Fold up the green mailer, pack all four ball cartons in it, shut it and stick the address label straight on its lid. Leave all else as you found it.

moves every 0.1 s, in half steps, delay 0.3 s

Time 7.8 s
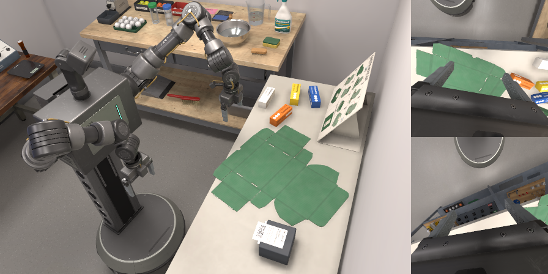C546 R403774455500600500558500581110e367667418 L497772545500600500558500581110e466679595

hold
R500494500 L500494500
R500480500e500482500 L500480500e500482500
R500464500e500464500 L500464500e500464500
R500450500e498452501 L498450501e500452500
R498446501e494450500 L498446501e497450499
R498450501e496452500 L500450500e497452499
R499460498e502458499 L500458500e502458499
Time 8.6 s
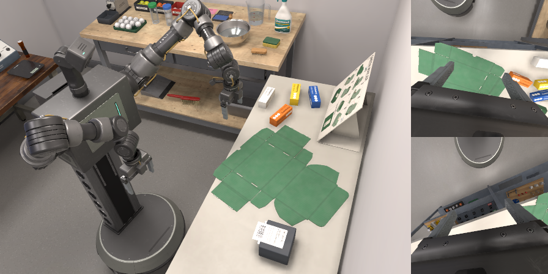C546 R404769455500600500558500581110e367664418 L497767545500600500558500581110e466675595

R499472498e510466498 L500472500e506466500
hold
L500498500
hold
hold
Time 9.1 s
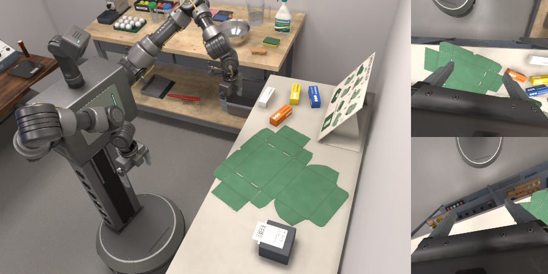C546 R403759455500600500558500581110e367652418 L497756545500600500558500581110e466664595

hold
hold
B500500503
B500500509
B500500517
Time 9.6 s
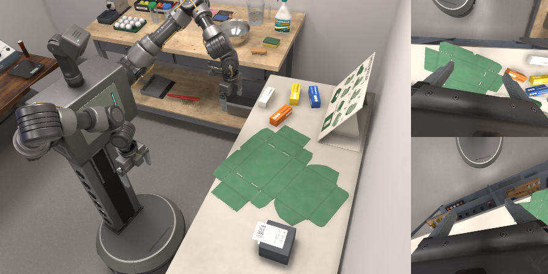C546 R403759455500600500558500581110e367652418 L497757545500600500558500581110e466663595

R501500502 B500500525
R502500504 L500500504 B500500533
B500500541
B500500548
B500500555
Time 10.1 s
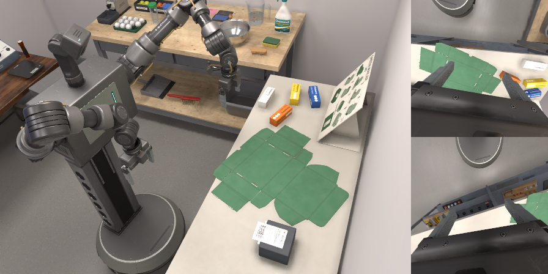C546 R407759459500600500554500584110e372652419 L496756553500600500553500585110e463663600

B500500561
L499500503 B500500566
B500500570
R501498502 B500500575
B500500578
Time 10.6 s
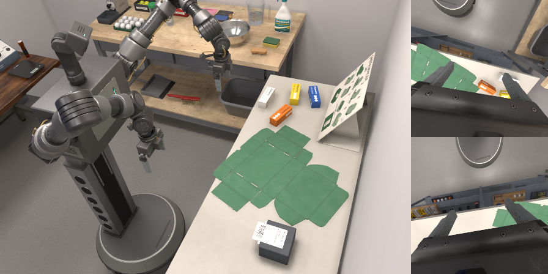C546 R420759474500600500536500593110e392652428 L488757584500600500536500593110e448663622

B500500582
R498500501 B500500582
B500500585
L498498501 B500500584
B500500584
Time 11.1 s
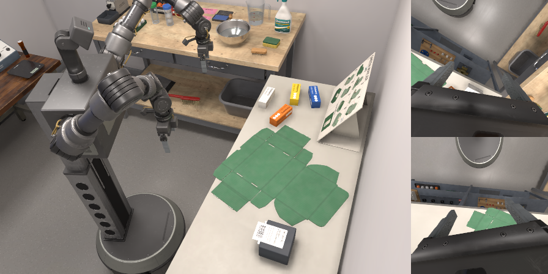C546 R432759499500600500508500600110e418652446 L465757624500600500508500600110e417663649

B500500583
B500500581
B500500577
L499500498 B500500574
B500500570
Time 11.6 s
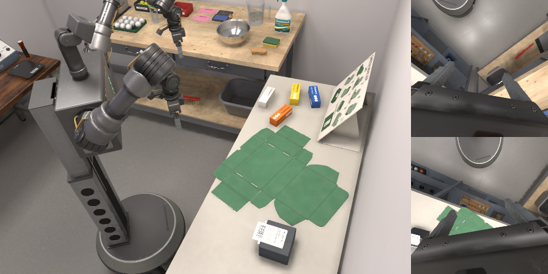C546 R436759529500600500477500597110e439652475 L429757658500600500476500597110e375663667

B500500565
B500500559
B500500552
R501500497 L501498497 B500500546
L503498497 B500500538
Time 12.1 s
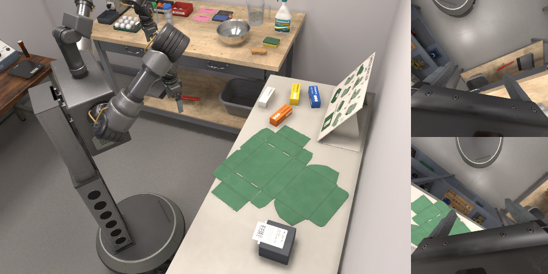C546 R433759554500600500452500588110e450652503 L392757677500600500452500588110e337663671

B500500530
R501500497 B500500523
L502500499 B500500516
R501500497 L504500498
B504500501
